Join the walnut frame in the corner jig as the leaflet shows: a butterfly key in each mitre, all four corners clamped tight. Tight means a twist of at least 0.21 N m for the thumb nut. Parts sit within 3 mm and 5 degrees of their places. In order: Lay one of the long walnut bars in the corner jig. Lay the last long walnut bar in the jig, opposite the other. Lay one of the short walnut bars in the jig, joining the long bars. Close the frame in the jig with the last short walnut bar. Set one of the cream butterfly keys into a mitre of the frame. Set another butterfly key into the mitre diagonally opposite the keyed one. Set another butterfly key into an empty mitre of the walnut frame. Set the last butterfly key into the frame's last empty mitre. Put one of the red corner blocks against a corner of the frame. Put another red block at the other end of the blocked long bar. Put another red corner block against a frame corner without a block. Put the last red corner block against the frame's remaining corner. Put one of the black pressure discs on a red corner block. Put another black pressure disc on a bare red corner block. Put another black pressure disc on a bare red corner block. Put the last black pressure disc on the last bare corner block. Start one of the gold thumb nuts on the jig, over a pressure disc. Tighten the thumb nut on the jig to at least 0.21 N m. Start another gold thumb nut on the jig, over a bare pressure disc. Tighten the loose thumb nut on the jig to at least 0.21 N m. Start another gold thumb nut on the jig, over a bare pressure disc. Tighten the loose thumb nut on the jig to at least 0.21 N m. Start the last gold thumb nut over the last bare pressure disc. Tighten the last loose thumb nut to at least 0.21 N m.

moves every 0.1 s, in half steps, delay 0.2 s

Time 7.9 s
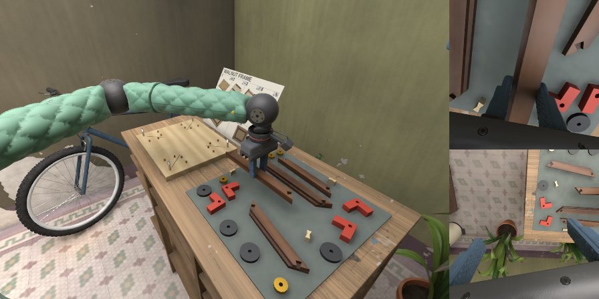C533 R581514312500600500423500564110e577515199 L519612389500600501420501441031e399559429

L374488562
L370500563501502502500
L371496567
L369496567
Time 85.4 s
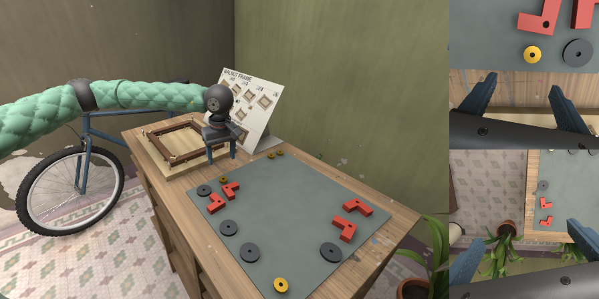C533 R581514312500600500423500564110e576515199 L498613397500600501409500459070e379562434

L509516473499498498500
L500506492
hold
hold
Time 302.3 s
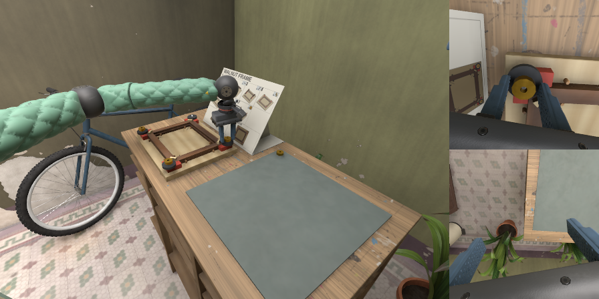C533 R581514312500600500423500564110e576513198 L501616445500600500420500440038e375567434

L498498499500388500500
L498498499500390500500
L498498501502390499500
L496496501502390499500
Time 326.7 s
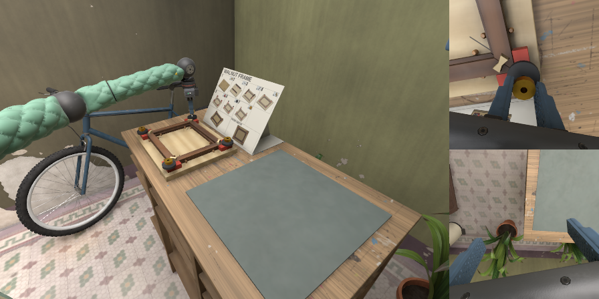C533 R581514312500600500423500564110e577513197 L455612511500600500481500598028e354571435

hold
hold
L499498496
hold
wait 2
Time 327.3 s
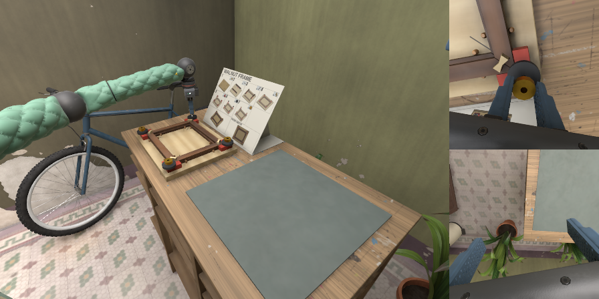C533 R581514312500600500423500564110e577513197 L456612511500600500481500598028e354571435

L498498499
L498500499
L498504499
L498504499
L498504499
L498504499
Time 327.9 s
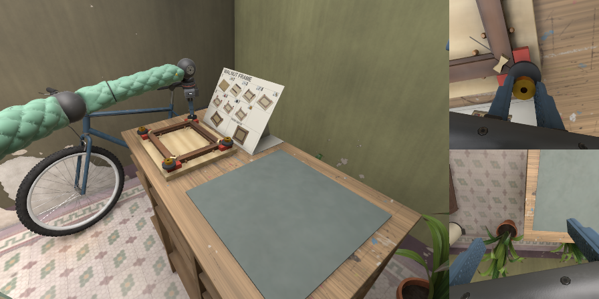C533 R581514312500600500423500564110e576513197 L455613511500600500481500598028e354572435

L497506497
L498506499
L498502499
hold
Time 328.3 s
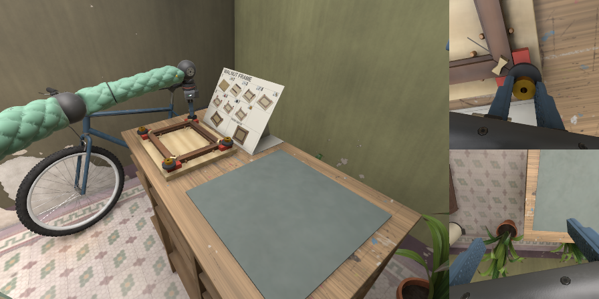C533 R581514312500600500423500564110e577513197 L455615511500600500481500598028e354573434

hold
L498498499500512500500
L498498499500530500500
L498496499500562500500
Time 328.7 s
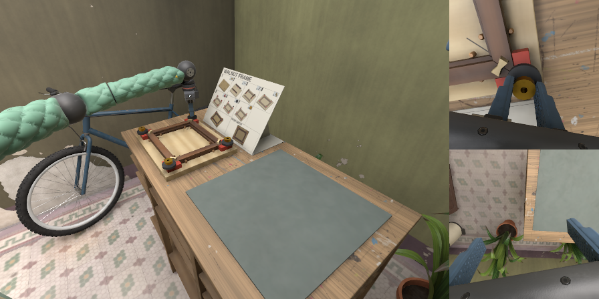C533 R581514312500600500423500564110e577513197 L455615511500600500484500599028e354573434

L498496501500592500500
L500496500500606500500
L500496500500610500500
L500496500500614500500
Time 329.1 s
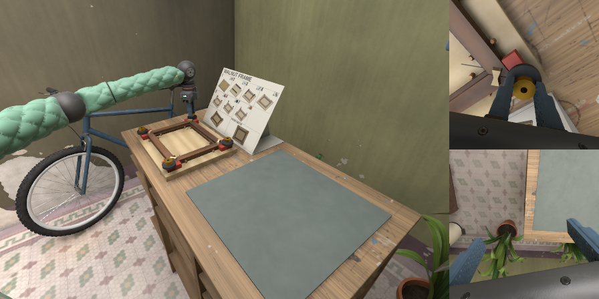C533 R581514312500600500423500564110e577513197 L455615511500600500541500591027e354571435

L500496500500612500500
L500496500500610500500
L500496500500610500500
L500496500500610500500
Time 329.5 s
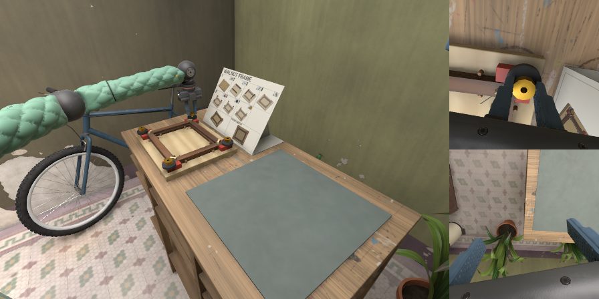C533 R581514312500600500423500564110e577513197 L455615511500600500595500531027e354570435

L499496498500614500500
L499496498500610500500
L499496498500612500500
L499496498500612500500
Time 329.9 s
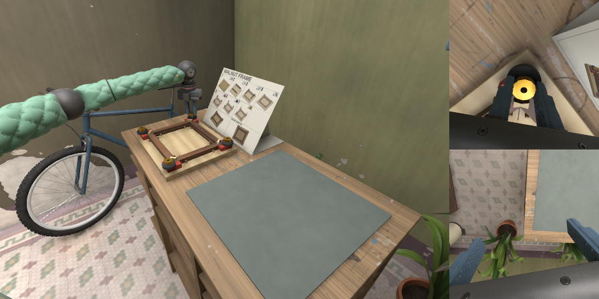C533 R581514312500600500423500564110e577513197 L456615511500600500588500452027e354568435

L499496498500614500500
L499496498500612500500
L499496498500608500500
L499496498500610500500
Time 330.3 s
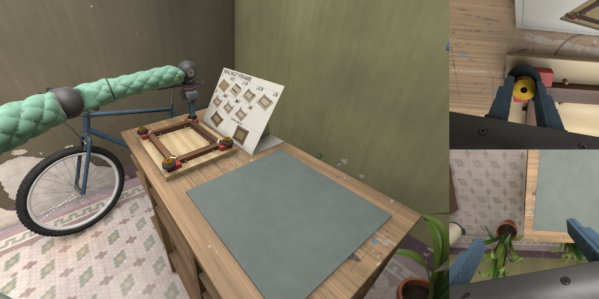C533 R581514312500600500423500564110e577513197 L456615511500600500525500403027e354567435

L499496496500612500500
L499496496500614500500
L499496496500612500500
L499496496500612500500
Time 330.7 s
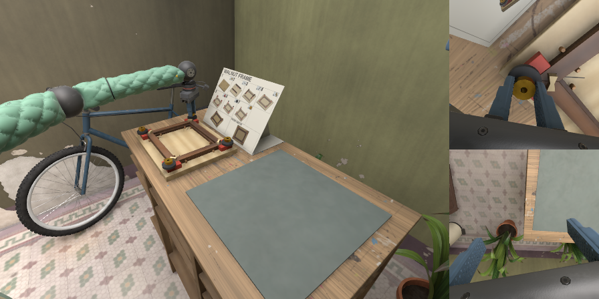C533 R581514312500600500423500564110e577513197 L456616511500600500448500415027e353566435

L499496496500612500500
L498496499500610500500
L498496499500612500500
L498496499500614500500e521496500
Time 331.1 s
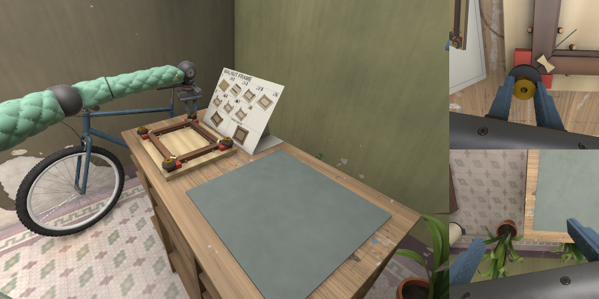C533 R581514312500600500423500564110e577513197 L456616511500600500402500480027e352565435

L498496499500610500515
L498496499500574500511
L499496498500518500500
L499496498500462500500
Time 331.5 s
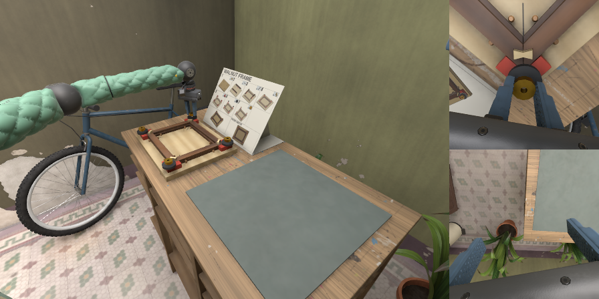C533 R581514312500600500423500564110e577513197 L455616511500600500413500550027e352564435

L500498500500418500500
L498498501500396500500
L498498499500388500500
L498498499500390500500
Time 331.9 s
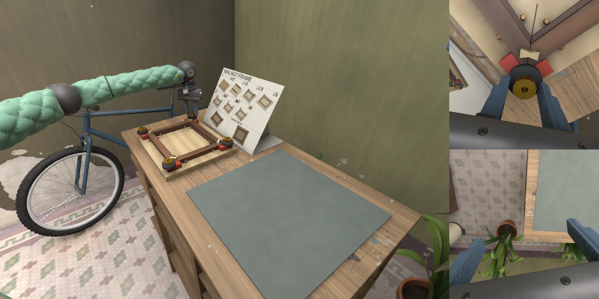C533 R581514312500600500423500564110e577513197 L456616511500600500400500504038e353565435

L498498499500388500500
L498496499500390500500
L498496499500388500500
L499498498500388500500
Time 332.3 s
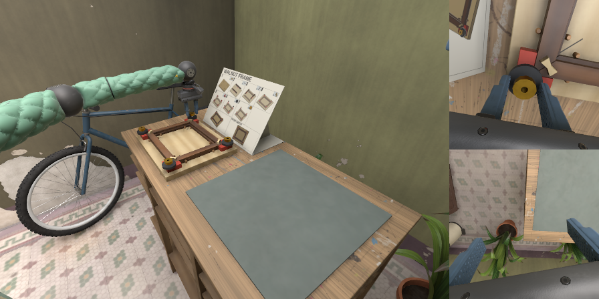C533 R581514312500600500423500564110e577513197 L456615511500600500429500430038e353566435

L499498498500388500500e520502499
L498496499502390499500
L496494499502390499500
L498498499500390500500
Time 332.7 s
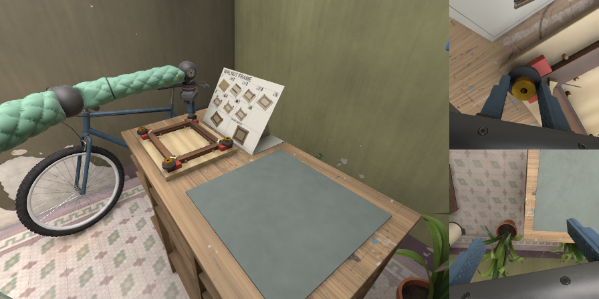C533 R581514312500600500423500564110e577513197 L456615511500600500503500400038e353566435

L498498499500390500500
L499498498500388500500
L499496498500388500500
L499496498500390500500
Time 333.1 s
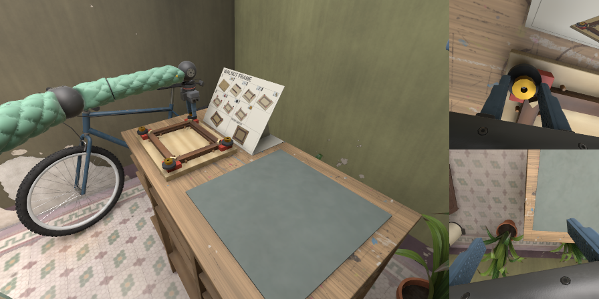C533 R581514312500600500423500564110e577513197 L456616511500600500575500434038e353567435

L498498499500390500500
L498498499500390500500
L498498499500388500500
L498498499500390500500
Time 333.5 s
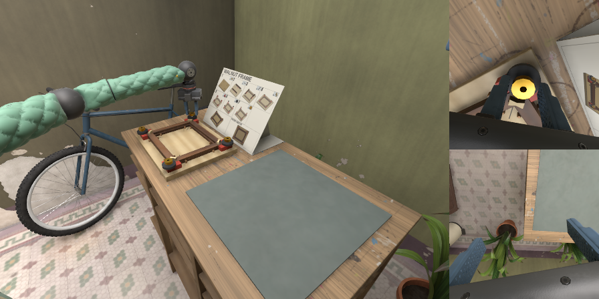C533 R581514312500600500423500564110e577513197 L456616511500600500600500509038e354569435

L497498497500388500500
L498496499500388500500
L498496499500388500500
L498496499500388500500
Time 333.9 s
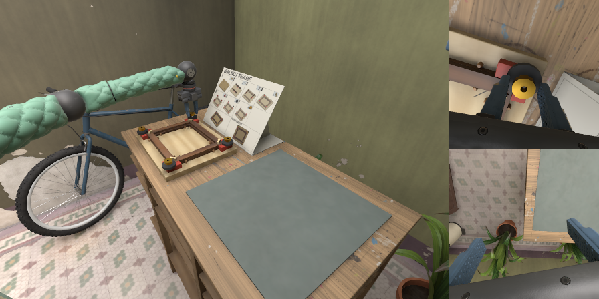C533 R581514312500600500423500564110e577513197 L456616511500600500562500578038e354571435

L499498498500388500500
L499498498500404500462
L498498499500456500500
L498496499500516500500
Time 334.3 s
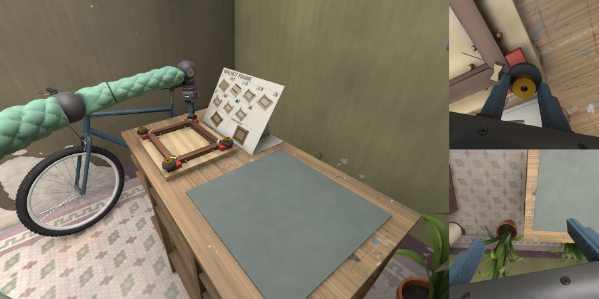C533 R581514312500600500423500564110e577513197 L456616511500600500489500599038e354572434

L498496499500566500500
L498496499500598500500
L498496499500608500500
L498496499500612500500
